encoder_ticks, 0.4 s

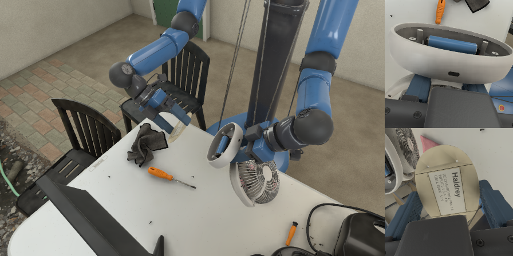R joints -4 35 61 45 -102 -4, 595 -23 197, -19 68 -71, 18 -68 -71, 85. L joints 14 22 85 46 -101 -77, 592 179 214, 19 -68 -71, -96 -26 -1, 43. Torso joints 715. Camera 951 348 754, -50 -44 -75, -61 79 -6
2001,2444,2738,2562,891,2003,85,2206,2294,3018,2572,903,1169,43,715

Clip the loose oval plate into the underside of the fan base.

1936,2477,2762,2572,906,2089,80,2206,2294,3020,2571,901,1171,42,715
